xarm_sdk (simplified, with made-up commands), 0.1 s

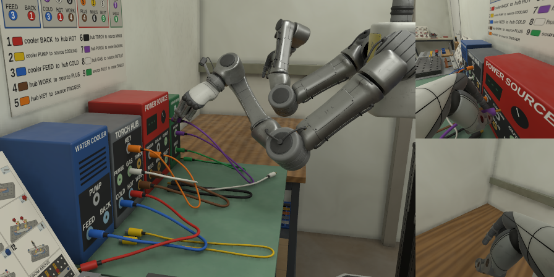R 504 -443 292, 37 21 -91, 43 -90 -3, 18, tips 15 27 134, 16 75 136, 7 47 80, -11 43 71. L 719 196 222, 59 -13 -79, -18 -98 2, 0, tips 17 -39 134, 18 -63 135, 7 -48 68, -11 -47 60. Base. Camera 330 1410 507, 22 -94 -27, -97 -23 0
right.set_servo_cartesian([504.4, -442.7, 292.4, -178.1, -25.0, 25.0])
right.set_gripper_position(144)
right.move_thumb(14.8, 27.4, 133.8)
right.move_index(16.4, 75.4, 135.5)
right.move_middle(6.7, 46.9, 80.3)
right.move_ring(-10.5, 43.3, 71.3)
left.set_servo_cartesian([718.6, 195.6, 222.3, 178.2, -37.3, -9.4])
left.set_gripper_position(2)
left.move_thumb(16.7, -39.0, 133.6)
left.move_index(17.6, -62.7, 135.1)
left.move_middle(6.8, -48.3, 68.0)
left.move_ring(-10.7, -46.7, 60.4)
base.move(0.0, 0.0, 0.0)

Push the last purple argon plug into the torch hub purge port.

right.set_servo_cartesian([504.5, -442.6, 292.4, -178.1, -24.9, 25.0])
right.move_thumb(14.6, 27.5, 133.8)
right.move_index(16.0, 75.5, 135.9)
right.move_middle(6.7, 47.0, 80.0)
right.move_ring(-10.5, 43.3, 71.1)
left.set_servo_cartesian([717.6, 247.7, 232.7, 178.1, -36.7, -7.5])
left.set_gripper_position(0)
left.move_thumb(21.7, -75.5, 115.1)
left.move_index(24.7, -27.3, 114.7)
left.move_middle(6.7, -47.8, 68.4)
left.move_ring(-10.7, -46.1, 60.4)
base.move(0.2, 0.0, 0.0)
